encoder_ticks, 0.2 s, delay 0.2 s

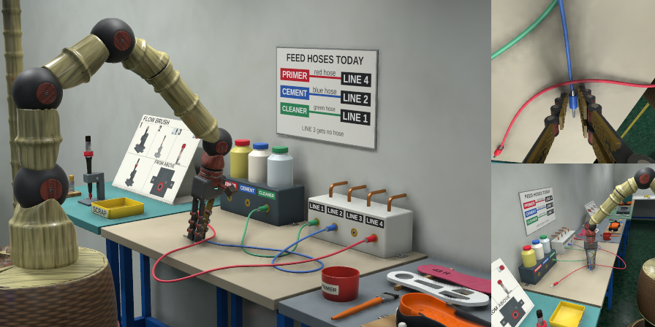R joints -24 1 48 89 19 48 -122, 446 262 25, -17 19 -97, -74 -67 0, 20. Torso joints 106. Base. Camera 127 -1887 617, 20 96 -18, 98 -21 -1
1773,2055,2599,3063,2267,2593,665,20,106,0,0,2048

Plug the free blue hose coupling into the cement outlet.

1774,2054,2601,3063,2271,2590,659,0,106,0,0,2048
